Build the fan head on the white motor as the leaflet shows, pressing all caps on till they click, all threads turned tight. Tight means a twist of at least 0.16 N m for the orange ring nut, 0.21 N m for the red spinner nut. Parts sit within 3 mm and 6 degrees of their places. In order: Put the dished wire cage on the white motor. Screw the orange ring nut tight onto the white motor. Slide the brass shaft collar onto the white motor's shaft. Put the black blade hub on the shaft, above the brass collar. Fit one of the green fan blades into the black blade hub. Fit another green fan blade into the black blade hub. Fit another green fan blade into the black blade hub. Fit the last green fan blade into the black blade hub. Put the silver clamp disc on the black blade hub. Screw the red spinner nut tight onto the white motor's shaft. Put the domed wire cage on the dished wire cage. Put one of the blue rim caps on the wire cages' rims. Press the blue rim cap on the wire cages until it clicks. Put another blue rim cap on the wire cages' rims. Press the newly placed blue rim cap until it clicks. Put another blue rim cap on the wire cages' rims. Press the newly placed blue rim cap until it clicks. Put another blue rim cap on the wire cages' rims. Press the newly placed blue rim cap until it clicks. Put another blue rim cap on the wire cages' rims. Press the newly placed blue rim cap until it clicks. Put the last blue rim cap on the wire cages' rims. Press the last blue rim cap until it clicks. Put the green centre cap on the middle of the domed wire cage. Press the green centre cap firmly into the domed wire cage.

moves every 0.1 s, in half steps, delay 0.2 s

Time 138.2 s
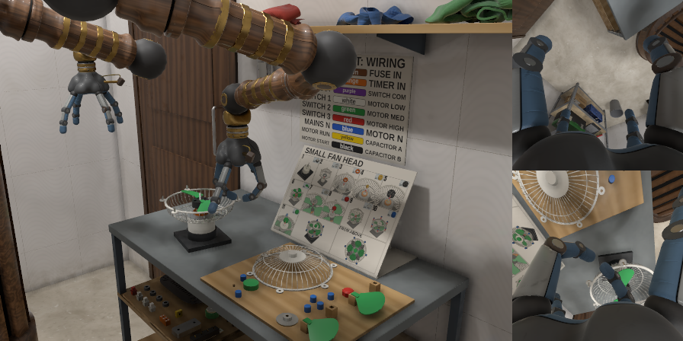C516 R490615563501600495414503551019t500481663i646500658m500519663r354500658e534515477 L357578661500600500577500436195t500610679i610500679m500390679r390500679e424518583

R582536413505570503500e502534379
R581534415504570505500e492534382
R581534415504568505500e484534386
R582534413504568505500e477534393
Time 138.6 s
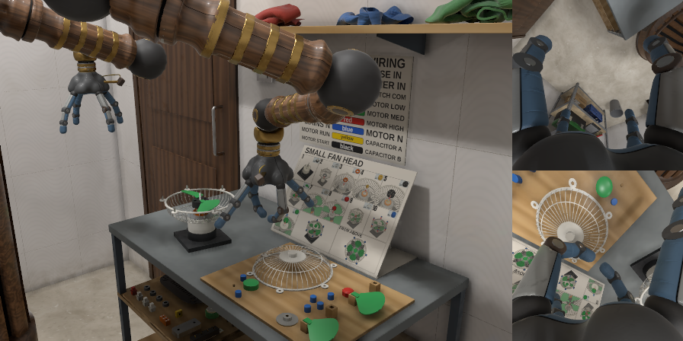C516 R508623545497600500452499588019t500481663i646500658m500519663r354500657e537523448 L357577661500600500577500436195t500610679i610500679m500390679r390500679e424518583

R581534415503568507500e471532399
R581534415502568508500e466530410
R581536415502568508500e464532421
R581534415502568508500e463530430
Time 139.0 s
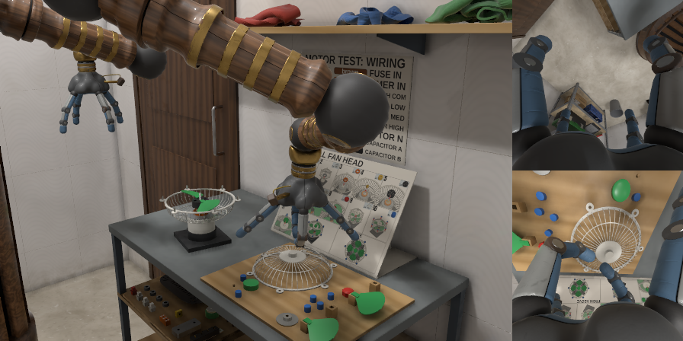C516 R527631527493600506503495600019t500481663i646500658m500519663r354500657e533530423 L357577661500600500577500436195t500610679i610500679m500390679r390500679e424518583

R576532418501566510500e464528442
R572528425501560510500e467524459
R557524440500548507500e474520473
R540518455499536504500e484514484
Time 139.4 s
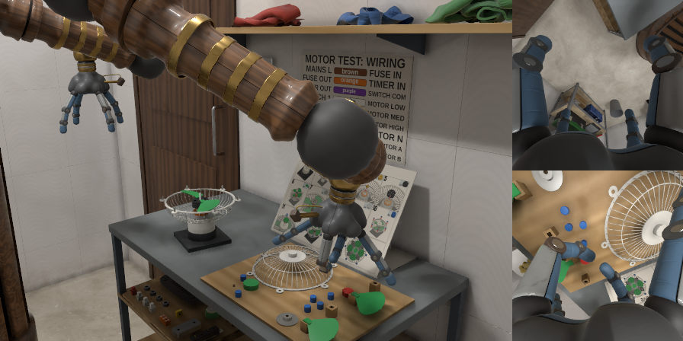C516 R545639509489599511553496585019t500481663i646500658m500519663r354500657e525536405 L357577661500600500577500436195t500610679i610500679m500390679r390500679e424518583

R525510473499522502500
R512502486499512502500
R501498496
R498498499
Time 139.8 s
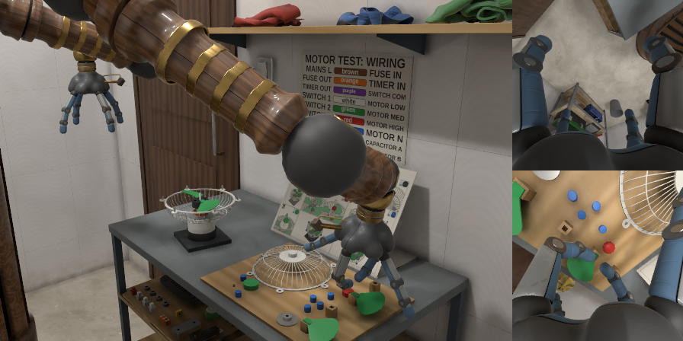C516 R556643499488598514575500566019t500481663i646500658m500519663r354500657e520539400 L357577661500600500577500436195t500610679i610500679m500390679r390500679e424518583

hold
hold
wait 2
R496496502
R493496503
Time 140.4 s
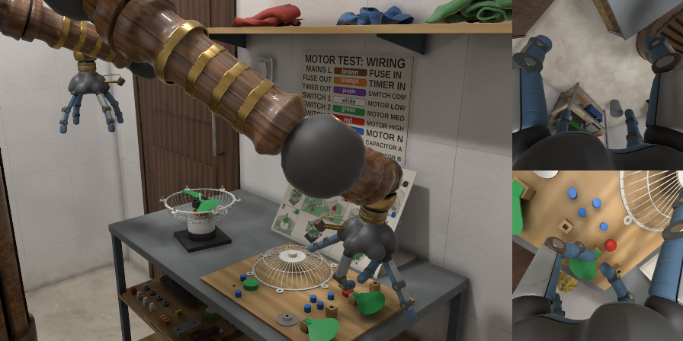C516 R556643498488598514577500564019t500481663i646500658m500519663r354500657e520540400 L357577661500600500577500436195t500610679i610500679m500390679r390500679e424518583

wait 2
R497498501
hold
R497500501
R497502501
R497506501
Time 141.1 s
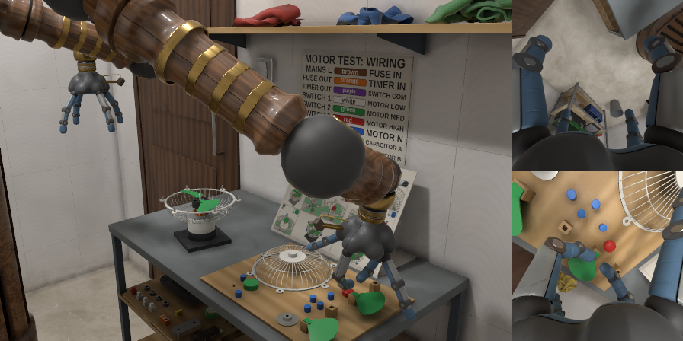C516 R556643498488598514577500564019t500481663i646500658m500519663r354500657e520540400 L357577661500600500577500436195t500610679i610500679m500390679r390500679e424518583

R497514501
R498518499
R498518499
R497516501499498497500
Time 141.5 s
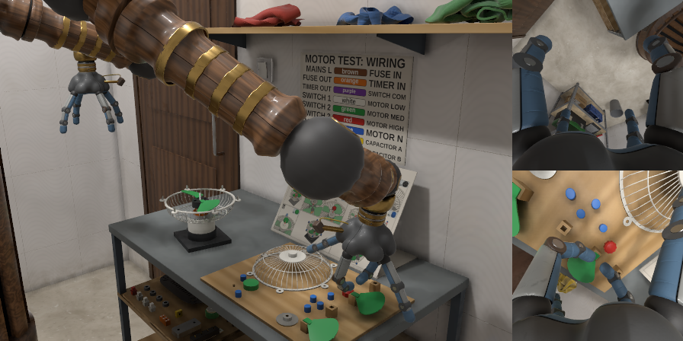C516 R556645499488598514576500564019t500481663i646500658m500519663r354500657e520541401 L357577661500600500577500436195t500610679i610500679m500390679r390500679e424518583

R497512501
R498504499500500500500
R498500499
hold
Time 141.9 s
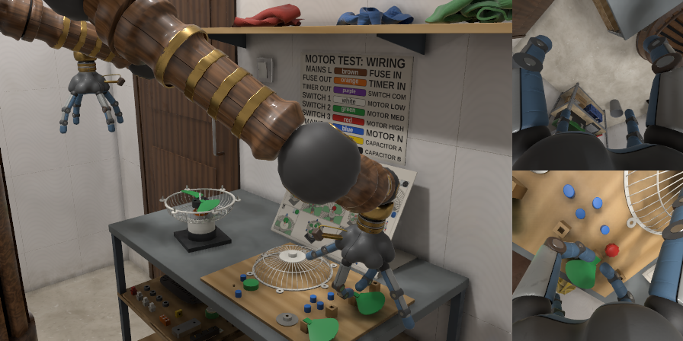C516 R556649499488598514576500565019t500481663i646500658m500519663r354500657e519543402 L357577661500600500577500436195t500610679i610500679m500390679r390500679e424518583

hold
Rt500502500m500498500
Rt500506500m500495500
hold
Rt500506500m500495500
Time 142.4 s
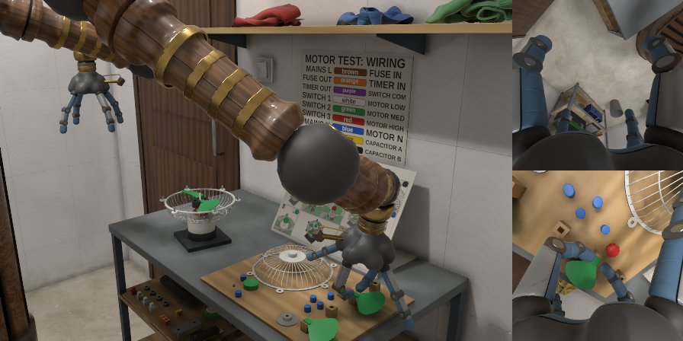C516 R556650499488598514576500565018t500481663i646500658m500519663r354500657e519543402 L357577661500600500577500436195t500610679i610500679m500390679r390500679e424518583

Rt500506500m500495500
Rt500501499m500495500
Rt500502498m500498498
Rt500503496i498500502m500495495r505500504
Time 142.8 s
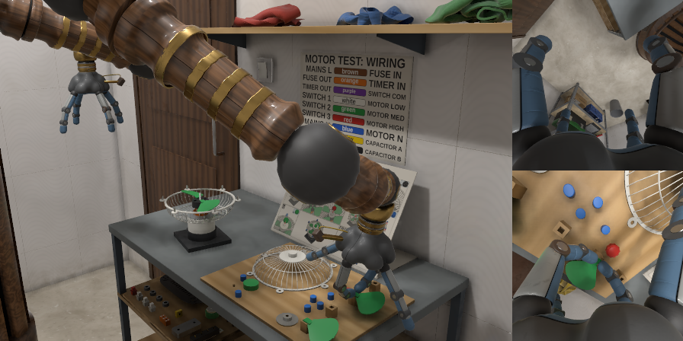C516 R556650499488598514576500565007t500487664i646500658m500514664r354500657e519543402 L357577661500600500577500436195t500610679i610500679m500390679r390500679e424518583

Ri495500504r508500506
Ri494500505r508500506
Ri494500505r507500505
Ri493500505r505500504
